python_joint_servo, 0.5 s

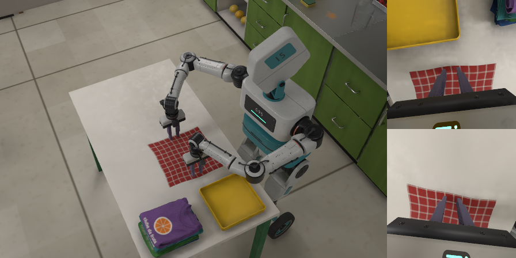R joints 72 71 -79 111 83 -87 -41, 405 -347 827, -1 1 -100, -99 16 1, 32. L joints 80 -3 -86 72 80 -91 -24, 451 -80 833, 0 0 -100, 99 -16 0, 33. Torso joints 317. Base. Camera 1140 836 2557, -38 -52 -77, -80 60 -1
right.servo_j([1.257, 1.233, -1.383, 1.941, 1.449, -1.511, -0.709])
right.gripper.move(0.032)
left.servo_j([1.403, -0.053, -1.509, 1.262, 1.392, -1.587, -0.425])
left.gripper.move(0.033)
torso.move(0.317)
base.move(0.000, 0.000, 0.000)

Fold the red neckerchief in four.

right.servo_j([1.230, 1.247, -1.394, 1.973, 1.419, -1.478, -0.653])
left.servo_j([1.377, -0.068, -1.528, 1.239, 1.371, -1.560, -0.465])
